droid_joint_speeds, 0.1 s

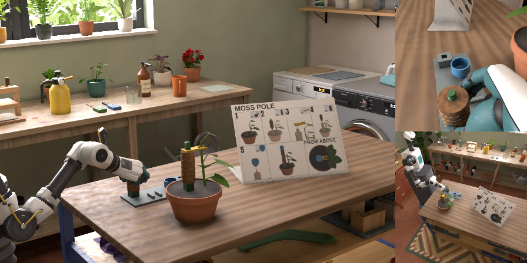R joints 13 13 117 12 -75 58, 528 -251 936, 40 50 -77, 79 -61 1, 41, tips 15 17 125, 24 74 126, 6 72 125, -10 40 66, -22 39 60. Torso joints 328. Base. Camera -529 -1811 1636, 63 73 -28, 75 -66 -2

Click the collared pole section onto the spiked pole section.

[0.00, 0.00, 0.00, 0.00, 0.00, 0.00, 0.76, 0.012, 0.108, -0.020, -0.001, -0.047, -0.011, 0.000, -0.047, -0.009, 0.000, -0.001, -0.023, 0.000, 0.000, -0.020, 0.000, 0.000, 0.000, 0.00]
